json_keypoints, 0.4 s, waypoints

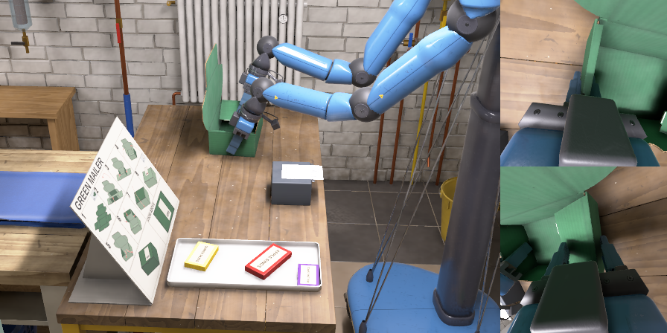R 629 -260 67, 38 19 -90, -14 -96 -26, 60. L 664 -53 28, 42 -5 -91, -14 -99 -1, 13. Base. Camera 643 1732 1008, -2 -86 -51, -100 2 0
{"right": {"points": [583.0, -283.2, 175.6, 634.2, -221.6, 77.7, 623.2, -298.3, 56.6]}, "left": {"points": [613.6, -47.1, 137.0, 661.5, -69.9, 28.1, 666.3, -36.9, 28.4]}, "base": [0.0, 0.0, 0.000]}

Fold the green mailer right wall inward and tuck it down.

{"right": {"points": [584.1, -257.8, 152.5, 635.3, -242.5, 42.9, 629.4, -285.4, 42.7]}, "left": {"points": [613.1, -47.9, 136.9, 662.7, -68.3, 28.7, 666.7, -41.7, 28.9]}}
